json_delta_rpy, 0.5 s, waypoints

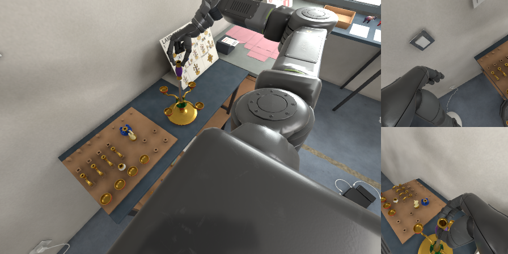R 384 -481 324, -17 45 -88, 92 38 2, 17, tips 14 31 124, 24 63 125, 6 64 125, -10 43 56, -22 42 51. L 445 241 541, -26 0 -97, -97 0 26, 96, tips 15 12 123, 21 -106 124, 4 -106 125, -13 -107 122, -28 -104 102. Base. Head -55 57. Camera 32 -59 701, 31 -44 -84, -82 -58 0

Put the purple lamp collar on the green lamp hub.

{"right": {"position": {"x": 0.2, "y": 0.1, "z": -20.7}, "rotation": {"roll": -0.2, "pitch": 0.2, "yaw": 0.0}, "grip": 0.02, "thumb": {"thumb_x": 3.0, "thumb_y": 18.0, "thumb_z": -5.0}, "index": {"index_x": -2.2, "index_y": -10.2, "index_z": -2.9}, "middle": {"middle_x": -0.1, "middle_y": -8.8, "middle_z": -3.6}, "ring": {"ring_x": -0.4, "ring_y": -0.4, "ring_z": -0.4}, "little": {"little_x": 0.7, "little_y": -0.9, "little_z": 0.7}}, "left": {"position": {"x": 0.1, "y": 0.0, "z": -0.1}}, "base": {"forward": -0.1, "left": -0.1, "turn_left": 0.0}}
